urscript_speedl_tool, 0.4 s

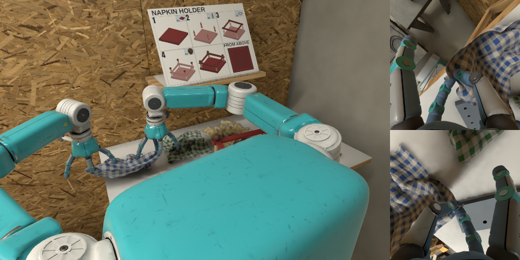R -156 493 745, -6 99 11, 46 12 -88, 0, tips 0 -4 123, 76 0 122, 0 7 123, -76 0 122. L -363 487 644, -5 99 9, -43 -11 90, 0, tips 0 6 123, 76 0 122, 0 -7 123, -75 0 122. Base. Camera 603, -2 49 87, 100 4 0

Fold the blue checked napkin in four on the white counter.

speedl(in_tool([0.013, -0.012, -0.142, 0.26, 0.01, 0.02]), a=5) # right
rq_move(255) # right
set_thumb([0.000, 0.000, 0.000]) # right
set_index([0.000, 0.000, 0.000]) # right
set_middle([0.000, 0.000, 0.000]) # right
set_ring([0.000, 0.000, 0.000]) # right
speedl(in_tool([-0.010, 0.015, -0.137, -0.27, 0.00, 0.00]), a=5) # left
rq_move(255) # left
set_thumb([0.000, 0.000, 0.000]) # left
set_index([0.000, 0.000, 0.000]) # left
set_middle([0.000, 0.000, 0.000]) # left
set_ring([0.000, 0.000, 0.000]) # left
set_base([0.000, 0.000, 0.000])
